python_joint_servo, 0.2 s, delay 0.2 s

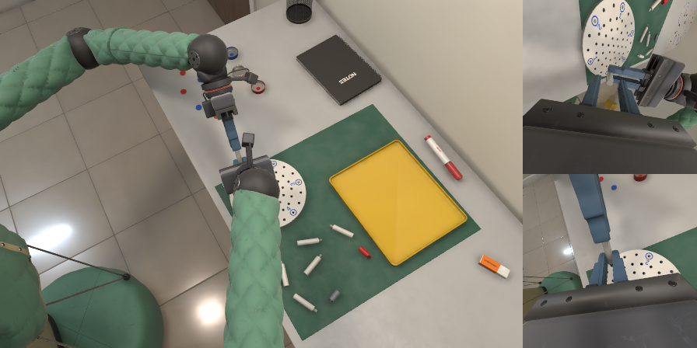R joints -62 135 58 114 129 -31 -34, 737 -57 80, 13 69 -71, 98 -19 0, 11. L joints 71 34 -58 103 105 -77 54, 744 -18 110, -14 -69 -71, -13 -69 71, 31. Torso joints 507. Camera 597 -501 934, 18 41 -89, 87 -49 -6
right.servo_j([-1.080, 2.357, 1.012, 1.987, 2.244, -0.540, -0.601])
right.gripper.move(0.011)
left.servo_j([1.242, 0.594, -1.013, 1.804, 1.838, -1.341, 0.941])
left.gripper.move(0.031)
torso.move(0.507)

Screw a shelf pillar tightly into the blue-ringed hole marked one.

right.servo_j([-1.079, 2.357, 1.012, 1.987, 2.243, -0.540, -0.600])
right.gripper.move(0.000)
left.servo_j([1.229, 0.579, -1.026, 1.809, 1.814, -1.323, 0.948])
